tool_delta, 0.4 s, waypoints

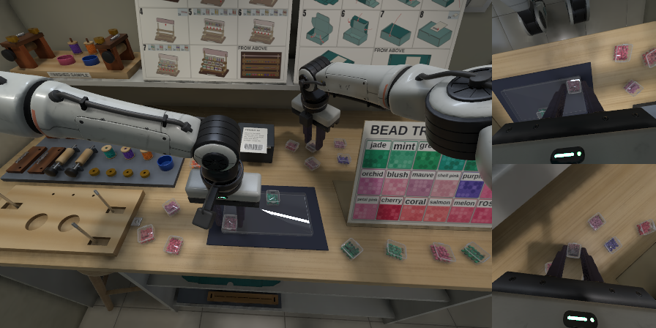R 223 452 529, 25 95 19, 62 -1 -78, 34. L -38 447 244, 0 100 9, -100 0 8, 39. Base. Camera 482, 0 72 69, 100 0 0

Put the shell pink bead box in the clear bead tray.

R503501485500500501494 L502504484499501491500 B500500500
